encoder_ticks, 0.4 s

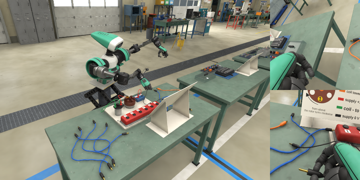R joints 95 2 -101 102 -142 98 -32, 469 129 79, 33 31 -89, 79 -61 8, 1, tips 17 35 106, 19 56 108, 7 44 63, -10 42 57, -22 42 52. L joints 53 93 -12 110 79 -90 39, 448 457 324, 0 -1 -100, -92 -39 0, 16, tips 18 -25 106, 17 -68 108, 6 -44 74, -10 -40 66, -21 -39 60. Torso joints 213. Base. Camera 1053 -1311 917, -41 77 -48, 87 49 4
3128,2068,893,3207,432,3158,1682,1,17,35,106,19,56,108,7,44,63,-10,42,57,-22,42,52,2645,3105,1917,3299,2950,1020,2490,16,18,-25,106,17,-68,108,6,-44,74,-10,-40,66,-21,-39,60,213,0,0,2048

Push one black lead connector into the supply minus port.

3234,2083,863,3251,486,3153,1448,0,18,40,104,20,50,105,6,44,63,-11,43,56,-22,42,51,2645,3105,1917,3299,2950,1020,2490,16,18,-25,106,17,-68,108,6,-44,74,-10,-40,66,-21,-39,59,213,0,0,2048
